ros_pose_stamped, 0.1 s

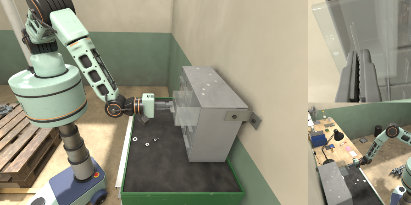R 259 -720 251, 71 -71 0, 0 0 -100, 2. Camera -155 -1002 589, 60 58 -55, 70 -71 2
pose: {position: {x: 0.2587, y: -0.7202, z: 0.2511}, orientation: {x: -0.271, y: 0.654, z: -0.653, w: 0.270}}
gripper: {position: 0.0025}

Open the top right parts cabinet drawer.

pose: {position: {x: 0.2520, y: -0.7109, z: 0.2507}, orientation: {x: -0.271, y: 0.654, z: -0.652, w: 0.272}}
gripper: {position: 0.0000}
